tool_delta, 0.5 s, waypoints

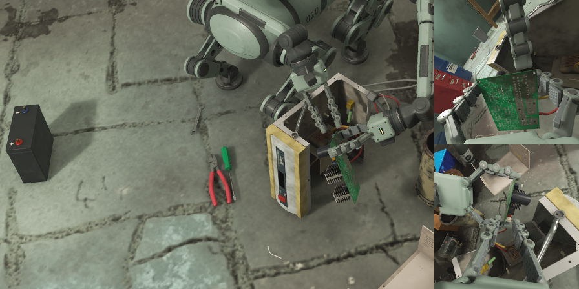R 143 1366 1220, 33 80 -51, -92 39 2, 28. L 144 1393 1163, -91 40 -5, 18 52 83, 110. Camera 1668, -8 76 65, 99 11 0

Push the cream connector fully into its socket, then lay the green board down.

R511482423500500500524 L457515508494473486491
